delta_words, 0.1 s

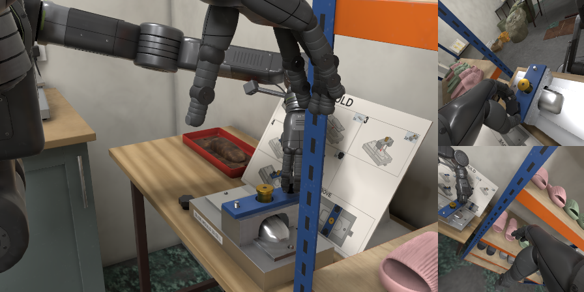R 33 118 399, 0 100 0, 92 0 40, 96, tips 15 -12 123, 21 106 124, 4 106 125, -13 107 122, -28 104 102. L 141 396 805, -1 100 0, 9 0 100, 30, tips 18 -23 124, 26 -69 125, 5 -69 125, -10 -43 56, -22 -42 51. Base. Camera 524, 0 37 93, 100 1 0

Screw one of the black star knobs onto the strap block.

R right 0 L up 1 tipaway 0 open 1t500501500i500498500m499500500r500500500l500500500 B500500500
